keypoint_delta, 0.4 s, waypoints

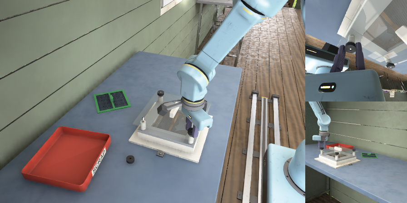R 118 488 540, 1 100 -1, -41 1 91, 26. Base. Camera 585, 0 58 81, 100 0 0

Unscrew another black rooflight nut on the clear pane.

R493500492501500537501500467 B500500500
